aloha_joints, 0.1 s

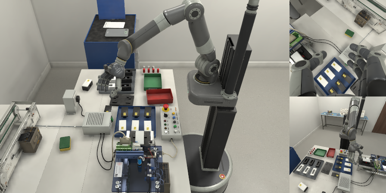R joints -29 17 -19 110 40 38 9, 646 217 380, 40 41 -82, 71 -70 -1, 68, tips 0 -47 176, 30 44 178, 0 44 178, -30 44 178. Torso joints 814. Base. Camera 344 1308 1256, 6 -77 -64, -100 -8 0
[-0.503, 0.302, -0.336, 1.924, 0.696, 0.663, 0.158, 0.45, 0.000, -0.047, 0.176, 0.030, 0.044, 0.178, 0.000, 0.044, 0.178, -0.030, 0.044, 0.178, 0.814, 0.000, 0.000, 0.000]

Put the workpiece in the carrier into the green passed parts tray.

[-0.430, 0.307, -0.241, 1.983, 0.804, 0.692, -0.109, 0.45, 0.000, -0.047, 0.176, 0.030, 0.044, 0.178, 0.000, 0.044, 0.178, -0.030, 0.044, 0.178, 0.814, 0.000, 0.000, 0.000]
